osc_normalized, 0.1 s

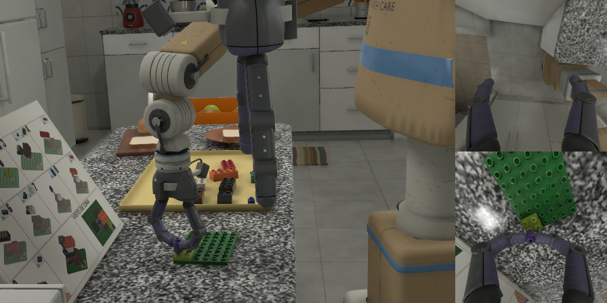R 427 -78 26, 0 0 -100, -74 68 0, 10, tips 0 -15 129, 0 12 130. L 334 426 323, 0 0 -100, 0 -100 0, 126, tips 0 75 146, 0 -74 147. Base. Camera 383 944 473, -5 -96 -26, -100 6 -4

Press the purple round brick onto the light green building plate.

[-0.003, -0.006, -0.002, 0.000, 0.000, 0.000, 1.00, 0.000, 0.000, 0.000, 0.000, 0.000, 0.000, 0.000, 0.000, 0.000, 0.000, 0.000, 0.000, -1.00, 0.000, 0.000, 0.000, 0.000, 0.000, 0.000, 0.000, 0.000, 0.000]
